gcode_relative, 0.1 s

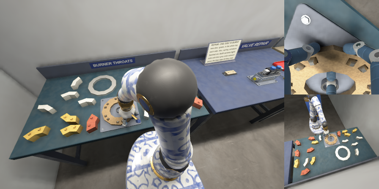R 332 155 23, 4 5 -100, -6 100 5, 50, tips 0 -31 145, 25 16 145, -34 19 147. Base. Camera 14 134 654, 61 -14 -78, -22 -98 0

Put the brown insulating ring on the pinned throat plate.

G91 G1 X0.0 Y0.0 Z-0.7 A0.0 B0.0 C0.0 S36.9
M100 (thumb) 0.5 -7.9 3.0
M100 (index) 9.6 4.0 4.5
M100 (middle) -16.5 8.6 7.5
